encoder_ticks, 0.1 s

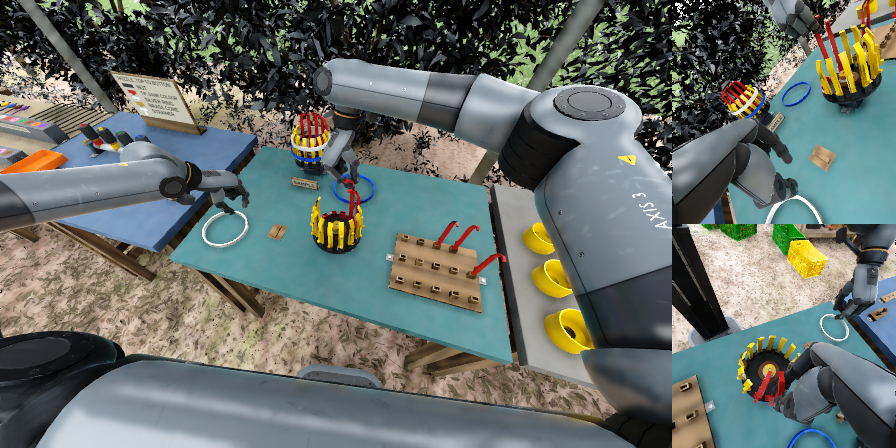R joints 97 25 -83 66 118 -86 -50, 569 20 223, -3 -47 -88, -37 83 -43, 0, tips 16 37 123, 24 53 125, 6 45 64, -14 43 56. L joints 36 103 -54 124 91 -30 1, 512 332 153, -1 0 -100, -84 55 0, 10, tips 17 -27 124, 25 -65 125, 6 -44 75, -13 -40 66. Torso joints 681. Base. Camera 124 9 620, 61 7 -79, 11 -99 0
3149,2333,1101,2796,3389,1065,1480,0,16,37,123,24,53,125,6,45,64,-14,43,56,2461,3221,1433,3459,3089,1704,2057,10,17,-27,124,25,-65,125,6,-44,75,-13,-40,66,681,0,0,2048

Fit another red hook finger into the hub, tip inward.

3145,2331,1100,2795,3385,1069,1479,0,19,46,120,23,44,122,6,44,64,-13,43,56,2461,3221,1432,3459,3089,1704,2057,10,17,-27,124,25,-65,125,6,-44,74,-13,-40,66,681,0,0,2048
